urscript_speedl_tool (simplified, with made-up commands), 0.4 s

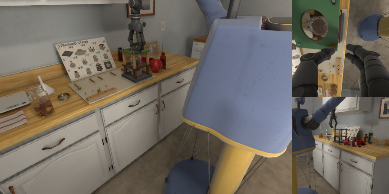R -73 252 1046, -5 100 6, 66 8 -75, 31, tips 0 -28 177, 15 26 178, -15 26 178. Base. Camera 1426, -1 52 86, 100 2 0

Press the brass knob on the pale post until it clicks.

speedl(in_tool([0.001, 0.002, -0.003, -0.01, 0.01, 0.00]), a=5)
rq_move(201)
set_thumb([0.000, 0.000, 0.000])
set_index([0.000, 0.000, 0.000])
set_middle([0.000, 0.000, 0.000])
set_base([0.000, 0.000, 0.000])
